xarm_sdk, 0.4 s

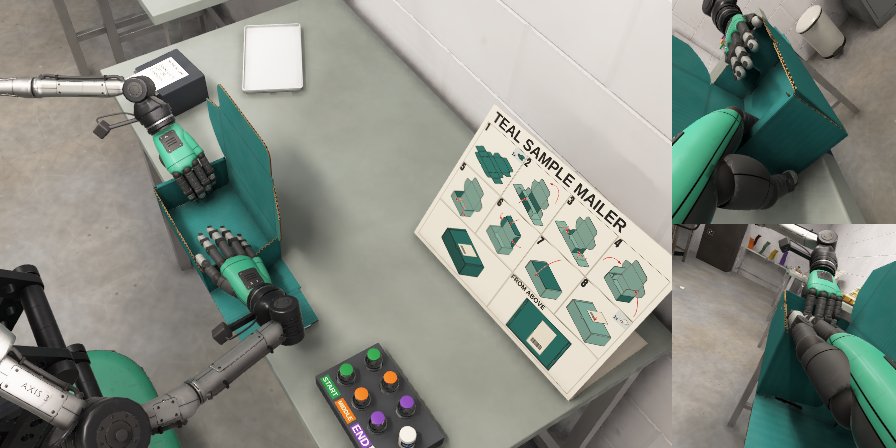R 420 -120 827, -20 48 -85, 9 88 47, 28, tips 51 105 74, 27 144 97, 4 153 102, -17 145 97, -38 121 88. L 463 119 837, 17 -15 -97, 0 99 -15, 7, tips 16 -47 123, 21 -68 124, 4 -70 124, -12 -69 121, -27 -74 109. Base. Camera 244 -849 1947, 30 53 -79, 86 -51 -1
right.set_servo_cartesian([419.7, -119.6, 826.6, 150.9, -12.7, -178.9])
right.set_gripper_position(250)
right.move_thumb(51.1, 105.1, 73.9)
right.move_index(26.8, 143.8, 96.9)
right.move_middle(3.9, 152.9, 102.3)
right.move_ring(-17.3, 144.9, 97.2)
right.move_little(-38.4, 120.7, 88.3)
left.set_servo_cartesian([462.5, 119.2, 836.9, -171.2, 9.7, -178.6])
left.set_gripper_position(65)
left.move_thumb(15.6, -46.6, 123.2)
left.move_index(20.9, -68.0, 124.4)
left.move_middle(4.0, -69.9, 124.1)
left.move_ring(-12.1, -68.6, 121.2)
left.move_little(-27.5, -74.2, 108.9)
base.move(0.0, 0.0, 0.0)

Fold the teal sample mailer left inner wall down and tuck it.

right.set_servo_cartesian([418.8, -120.3, 820.4, 151.3, -13.1, -178.9])
right.set_gripper_position(261)
right.move_thumb(50.5, 103.9, 76.5)
right.move_index(26.6, 143.3, 97.1)
right.move_middle(4.0, 152.8, 102.7)
right.move_ring(-17.2, 144.9, 97.2)
right.move_little(-40.5, 122.6, 84.3)
left.set_servo_cartesian([462.8, 114.7, 842.6, -177.6, 9.7, -179.5])
left.set_gripper_position(0)
left.move_thumb(16.4, -54.7, 120.1)
left.move_index(20.9, -66.6, 124.1)
left.move_middle(4.0, -70.0, 124.1)
left.move_ring(-12.1, -67.5, 121.3)
left.move_little(-27.6, -72.6, 108.9)
base.move(0.1, -0.2, 0.0)
